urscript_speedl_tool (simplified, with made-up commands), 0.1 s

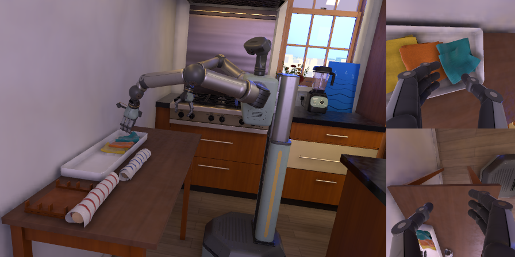R -39 408 1886, -20 98 -6, 97 19 -15, 70, tips 0 -45 145, 23 43 146, 0 43 146, -23 43 147. L -324 441 1517, -20 92 34, 30 -27 91, 42, tips 0 31 145, 23 -29 147, 0 -29 147, -23 -29 147. Base. Camera 545, 2 27 96, 100 -8 0

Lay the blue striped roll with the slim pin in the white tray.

right: speedl(in_tool([-0.001, -0.004, 0.003, 0.00, 0.00, 0.00]), a=5)
right: rq_move(113)
right: set_thumb([0.000, 0.000, 0.000])
right: set_index([0.000, 0.000, 0.000])
right: set_middle([0.000, 0.000, 0.000])
right: set_ring([0.000, 0.000, 0.000])
left: speedl(in_tool([0.000, 0.000, 0.000, 0.00, 0.00, 0.00]), a=5)
left: rq_move(170)
left: set_thumb([0.000, 0.000, 0.000])
left: set_index([0.000, 0.000, 0.000])
left: set_middle([0.000, 0.000, 0.000])
left: set_ring([0.000, 0.000, 0.000])
set_base([0.000, 0.000, 0.00])
